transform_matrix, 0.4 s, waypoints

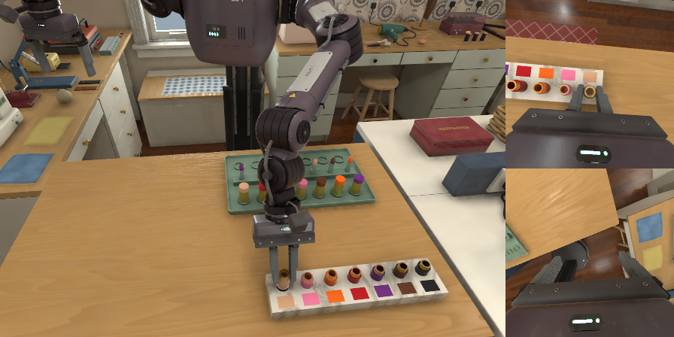R 445 -323 1184, 0 0 -100, 0 -100 0, 110. L 754 254 950, 46 14 -88, 29 -96 0, 23. Base. Camera 1072 242 1500, -74 -13 -66, -18 98 1
right matrix: 1.000 0.000 -0.002 0.445 0.000 -1.000 0.002 -0.323 -0.002 -0.002 -1.000 1.184; gripper: 0.110
left matrix: 0.838 0.295 0.459 0.754 0.258 -0.956 0.142 0.254 0.481 -0.001 -0.877 0.950; gripper: 0.023
base: 0.000 0.000 0.000

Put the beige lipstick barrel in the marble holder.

right matrix: 1.000 0.000 -0.002 0.445 0.000 -1.000 0.001 -0.323 -0.002 -0.001 -1.000 1.183
left matrix: 0.839 0.294 0.458 0.754 0.257 -0.956 0.143 0.253 0.480 -0.002 -0.877 0.934; gripper: 0.001
